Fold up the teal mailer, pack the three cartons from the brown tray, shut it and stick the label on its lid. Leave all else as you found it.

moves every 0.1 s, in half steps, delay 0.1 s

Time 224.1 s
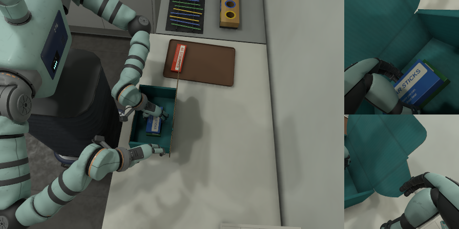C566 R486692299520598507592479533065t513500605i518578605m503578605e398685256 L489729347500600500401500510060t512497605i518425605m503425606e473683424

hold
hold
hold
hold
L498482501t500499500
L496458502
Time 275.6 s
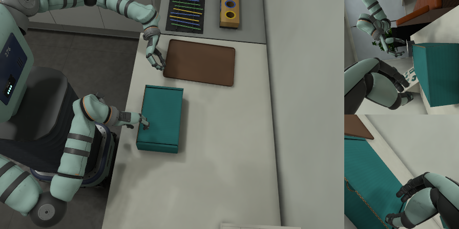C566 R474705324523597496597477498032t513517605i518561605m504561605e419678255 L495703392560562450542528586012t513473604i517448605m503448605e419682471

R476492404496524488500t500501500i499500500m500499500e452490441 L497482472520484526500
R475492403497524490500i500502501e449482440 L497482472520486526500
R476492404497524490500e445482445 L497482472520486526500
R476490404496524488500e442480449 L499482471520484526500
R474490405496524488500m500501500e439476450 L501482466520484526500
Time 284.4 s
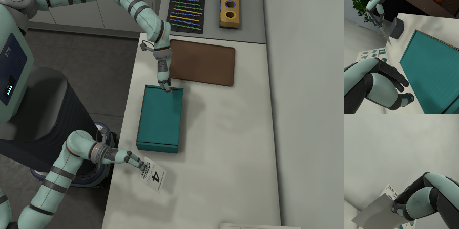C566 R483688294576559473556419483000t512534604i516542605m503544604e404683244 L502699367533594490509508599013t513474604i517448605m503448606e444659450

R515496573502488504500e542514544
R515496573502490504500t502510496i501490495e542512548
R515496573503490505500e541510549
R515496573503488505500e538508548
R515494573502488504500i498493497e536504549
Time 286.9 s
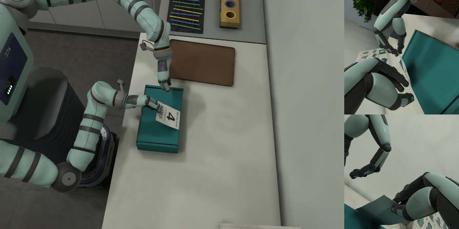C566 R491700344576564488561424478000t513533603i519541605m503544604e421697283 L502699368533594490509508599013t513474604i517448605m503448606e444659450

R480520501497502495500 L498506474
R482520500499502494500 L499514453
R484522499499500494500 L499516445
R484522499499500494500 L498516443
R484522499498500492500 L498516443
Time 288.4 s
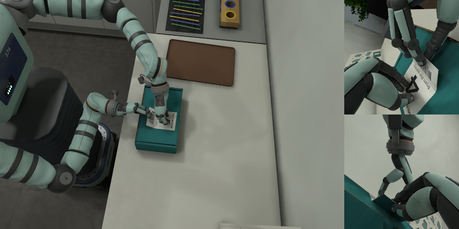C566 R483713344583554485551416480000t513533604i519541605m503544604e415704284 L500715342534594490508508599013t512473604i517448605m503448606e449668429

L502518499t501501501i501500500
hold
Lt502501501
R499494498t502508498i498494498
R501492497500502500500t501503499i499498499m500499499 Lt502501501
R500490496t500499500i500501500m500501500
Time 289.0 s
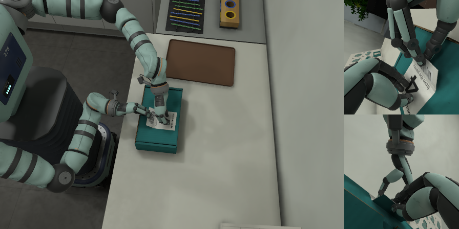C566 R483713344583554485551416480000t514533604i518541605m503544604e415704284 L500715342534594490508508599012t512473604i518448605m503448606e449668429

R502490495501500502500i501502500m500502500
R502488495503500505500t499499499i501503500m500503500 Lt502502502
R498488496504500512500t499499499i501503500m500503500 Lt503502502i501501501
R496486497503498514500t499496499i501508500m500506500
R494484496504498516500t498490499i500515500m500512501 Lt503503501
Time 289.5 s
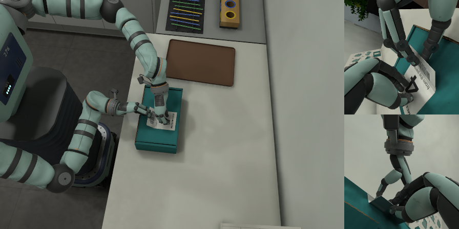C566 R484711344579559485556420478006t514527605i519544605m503547604e416703283 L500715342534594490508508599012t512472605i518448606m503448606e449668429

R492484497506498520500t498484499i500519501m500517502
R488482499506498521500t497479498i499521501m500519501
R484480499506498521500t497474497i499520501m500519501e501498497 Li500499500
R486484498506498524500t499483499i499516500m500515500
R495490498505498522500t500496501 Lt504503500
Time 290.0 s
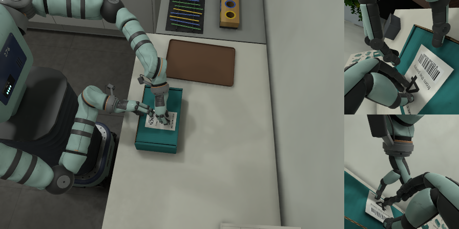C566 R481708343567573490570433476060t512499603i519572606m503571606e415703282 L500715342534593490508508599012t512473605i518449606m503448606e449668429

R496492497506498520500 Li500498500
R495492498505498518500t501504501
R495494498504498516500 Li500498500
R495496498503498514500t500501500 Lt505502501
R495496498504498512500 Li500498500
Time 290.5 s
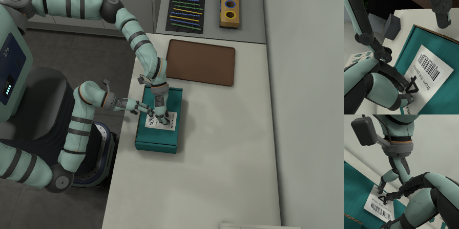C566 R479707343553585494581447475065t513500605i518578606m503578605e414705284 L500715342534593490509508599013t511474604i518449605m503448606e449668429

R496498497503500510500 Lt506502501
R501502497502500508500
R504504498502500508500 Li500498501
hold
Lt507503502
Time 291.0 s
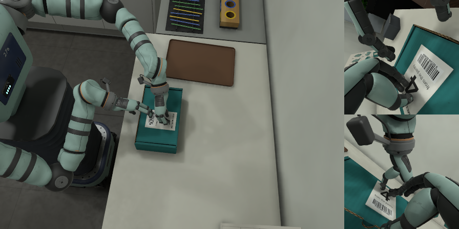C566 R478707343546589497586455474065t513500605i518578606m503578605e413706285 L500715342534593490509508599012t511473604i518448605m503448606e449668429

R501498497
hold
Lt508504501
hold
R503500496
R504502495 Li500499501
Lt508504501
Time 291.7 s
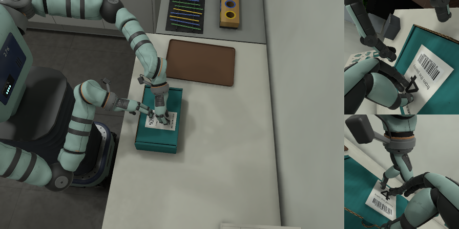C566 R478708343546589497586455474065t513500605i518578606m503578605e413706285 L500715342534593490509508599012t512473604i518448605m503448606e449668429

hold
hold
R505518502496492506500e510486484 L501516502t509504501
R509536504492482511500 L501514502
R510540506490480512500 L503510501
R507538505492484511500 L501508502500502500500t509504501i501498500
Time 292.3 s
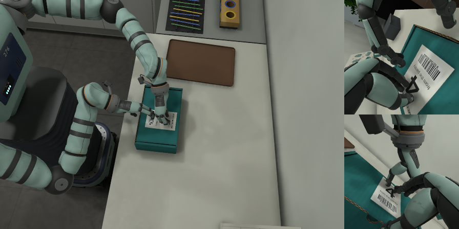C566 R480713343541591496589459483065t513500605i518578606m503578605e416702280 L500715342534594490509508599013t513473604i518448606m503448606e449668429

R504530503495490507500 L498506501
R501522502 L498504501i500500499
R494512501 L504504500i500501500
R485504501m501500500 L511504499t505504502
R483502502 L513506500t503504501i500501500
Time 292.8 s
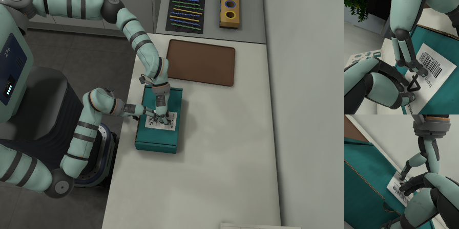C566 R480720344538592496592462490068t513500605i518579605m503581605e415703279 L502714342534593490510508599014t518474605i518447606m503448606e450668428

R485502501i499498500m501496500e496502497 L516506501
R485502501e496502497 L520508499
R485502501m500496500 L520508499t497504501
R485502501i500498500m500495500 L518508500t495504501
R485502501 L518508500t494504501
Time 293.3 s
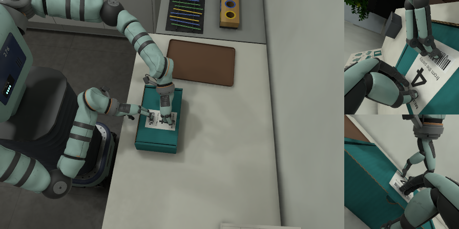C566 R475720345538592496592461490067t512500605i517579605m504581605e413704279 L505714341533594490510508599013t521473604i518448605m503448606e450668424

R489502501m500494500 L512508501t492505501
Rm500494501 Lt491504501
Lt492504501
Rm500494501 Lt493504501
R498496501 L500500500t496507501i500497500m500497500
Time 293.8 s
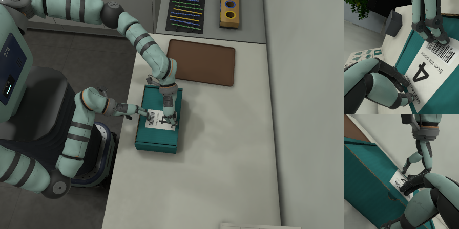C566 R474720345538592496592461490066t512500605i517578605m504580605e412705279 L507715341534594490510508599013t511474605i518448605m503448606e450668423

R498478501m499493500 L501480502t498513500i500491500m500492500e504486500
R497454499i500501500 L500456504t500519499i499483500m500487500e507472505
R497440490m500502500 L494442519t503516499i499482500m500483500e505470522
R495438478m500504500 L489440539t504513499i500484500m500483500
R494446454m500504500e500488469 L486450561t504506500
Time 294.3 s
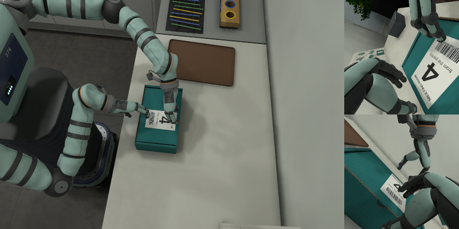C566 R474710343538593496592462490064t512500605i518578605m503575606e414704280 L508706344534593489509508599048t510493605i517431605m503433606e451662430

R495458428e493484443 L486458574
R496464417m500501500e485482431 L485462577i500499500
R497464414e481478431 L486462579
R495464415e478472430 L485460582
R494466418e474470432 L485462580501502502500
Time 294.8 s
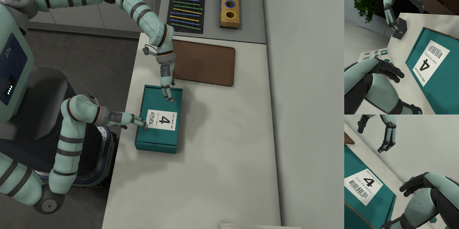C566 R473699322538593496592462490065t512500605i518578605m503578606e409699262 L504694365534593489509508599060t513497605i518424605m503424606e445656449

R496468426e475470438 L487466572
R496474439e477472451 L489472557
R498484465 L492484533
hold
hold
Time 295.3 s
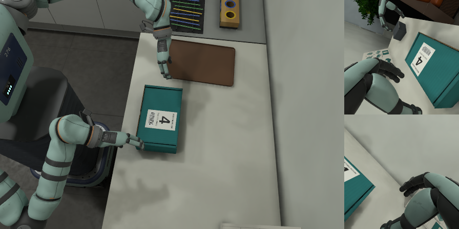C566 R472692307538593496592462490065t512500605i518578605m503578606e403693251 L502688379534593489510508599060t513497605i518424605m503424606e440653458

L500498500
hold
hold
R496496500
R494496501
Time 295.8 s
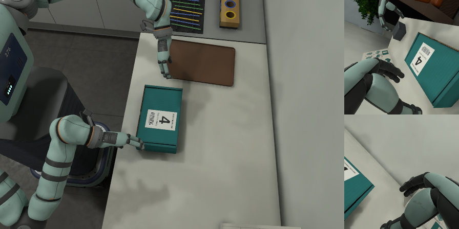C566 R472693307538593496592462490065t512500605i518578605m503578606e404693251 L502688380533594489510508599060t513497605i518424605m503424606e440653458

hold
hold
hold
hold
hold
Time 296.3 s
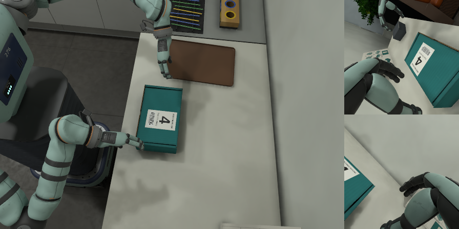C566 R472693307538593496592462490065t512500605i518578605m503578606e404694251 L502688380533594489510508599060t513497605i518424605m503424606e440653458

hold
hold
hold
hold
hold
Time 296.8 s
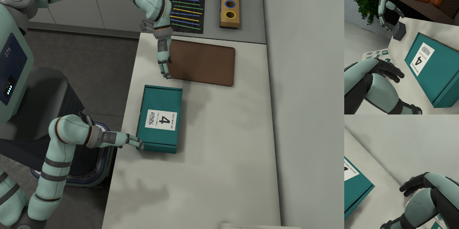C566 R472693307538593496592462490065t512500605i518578605m503578606e404694251 L502688380533594489510508599060t513497605i518424605m503424606e440653458

done
